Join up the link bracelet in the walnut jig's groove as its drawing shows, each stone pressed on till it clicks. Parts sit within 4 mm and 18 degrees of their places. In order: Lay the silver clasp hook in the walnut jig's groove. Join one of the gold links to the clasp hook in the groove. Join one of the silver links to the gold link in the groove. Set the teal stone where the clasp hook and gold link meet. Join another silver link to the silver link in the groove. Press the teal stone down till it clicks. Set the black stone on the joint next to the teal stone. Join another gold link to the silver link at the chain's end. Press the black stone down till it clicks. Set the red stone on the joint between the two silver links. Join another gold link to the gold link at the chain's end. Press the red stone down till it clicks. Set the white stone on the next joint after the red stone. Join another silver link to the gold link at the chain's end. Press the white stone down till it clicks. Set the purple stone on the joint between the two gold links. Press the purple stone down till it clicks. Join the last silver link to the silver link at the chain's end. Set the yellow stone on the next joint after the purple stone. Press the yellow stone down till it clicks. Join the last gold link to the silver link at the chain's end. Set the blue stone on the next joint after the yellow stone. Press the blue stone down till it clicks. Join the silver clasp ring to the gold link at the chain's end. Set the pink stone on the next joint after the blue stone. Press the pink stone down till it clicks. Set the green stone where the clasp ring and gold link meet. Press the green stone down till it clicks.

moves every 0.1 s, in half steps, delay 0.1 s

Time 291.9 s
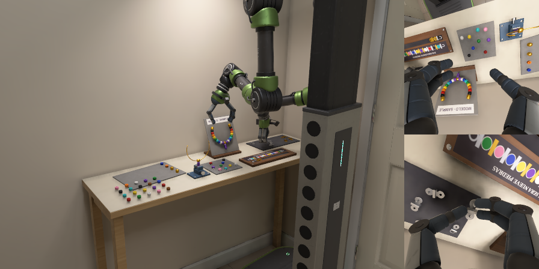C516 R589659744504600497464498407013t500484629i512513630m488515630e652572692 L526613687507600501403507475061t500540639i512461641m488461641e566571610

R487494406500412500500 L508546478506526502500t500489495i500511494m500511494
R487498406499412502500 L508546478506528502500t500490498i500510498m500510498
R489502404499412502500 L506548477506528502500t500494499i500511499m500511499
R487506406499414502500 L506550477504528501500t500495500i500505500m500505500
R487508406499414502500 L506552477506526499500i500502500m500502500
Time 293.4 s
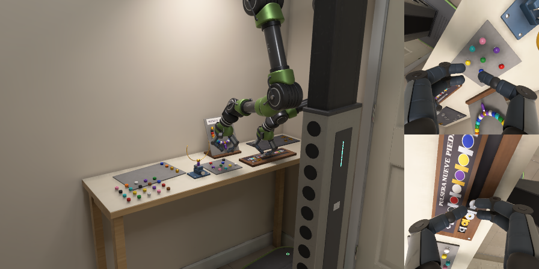C516 R583662703504600504583499445013t500484629i512513630m488515630e672568697 L530648673509599508407506536020t500519630i512482630m488482630e579563590

L504548485503518500500
L503534490503512500500
Rm500497499 L502522494
L500512497
hold
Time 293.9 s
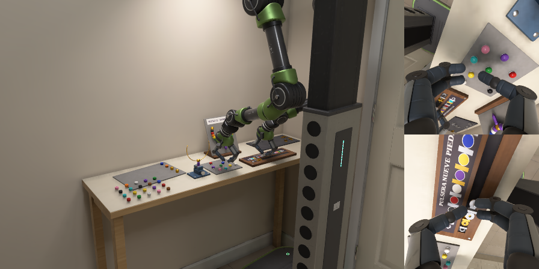C516 R583662703504600503583498445012t500484629i512513630m488514630e672568697 L531659670511599509413505549020t500519630i512482630m488482630e583563592

L500500500
hold
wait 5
L502500501
hold
hold
